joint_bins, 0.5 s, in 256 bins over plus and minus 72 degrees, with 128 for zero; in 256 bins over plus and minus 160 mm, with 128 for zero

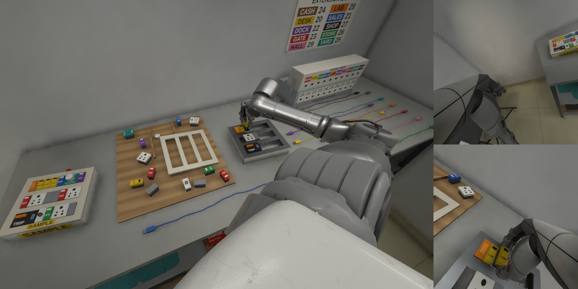R joints -23 64 16 108 45 -66 44, 406 -695 78, -8 6 -99, 80 -59 -10, 40, tips 14 21 134, 26 77 136, 7 77 135, -11 47 60. L joints 35 137 -59 133 102 -19 19, 406 561 310, 0 0 -100, -100 0 0, 104, tips 9 10 133, 25 -112 135, 6 -113 135, -11 -113 131. Torso joints 783. Base. Head -52 46. Camera 102 -65 643, 42 -55 -72, -79 -61 0

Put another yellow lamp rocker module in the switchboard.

127 124 127 128 120 133 129 61 128 127 128 128 129 128 128 129 129 128 128 128 128 128 128 128 128 128 128 255 128 128 128 128 128 128 128 128 128 128 128 128 128 128 128 128 128 128
